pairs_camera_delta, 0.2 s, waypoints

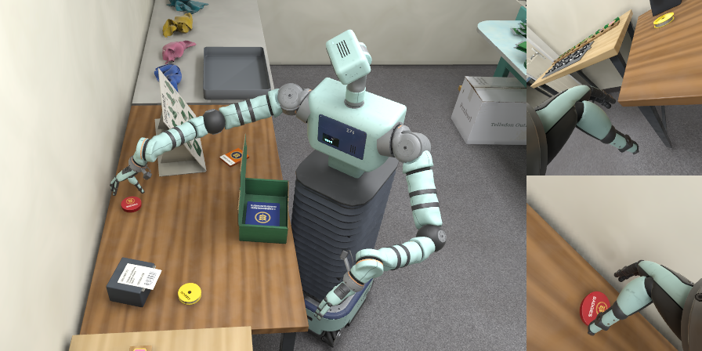R -488 59 1746, 1 76 65, -100 5 -5, 81, tips 12 -10 103, 18 89 104, 3 90 105. L 196 401 1475, -19 64 74, 71 -43 55, 75, tips 13 4 105, 18 -83 105, 3 -83 105. Base. Camera 1292, 4 -76 -65

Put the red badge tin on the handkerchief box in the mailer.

R: position x=-11 y=+12 z=+32 rotation rx=-4.0 ry=-2.8 rz=+0.7 thumb thumb_x=+0 thumb_y=+0 thumb_z=+0 index index_x=+0 index_y=+0 index_z=+0 middle middle_x=+0 middle_y=+0 middle_z=+0 | L: position x=-1 y=+0 z=+0 rotation rx=+0.1 ry=+0.0 rz=+0.0 grip=-1 thumb thumb_x=+0 thumb_y=+0 thumb_z=+0 index index_x=+0 index_y=+0 index_z=+0 middle middle_x=+0 middle_y=+0 middle_z=+0 | base forward=+0 left=+0 turn_left=+0.0
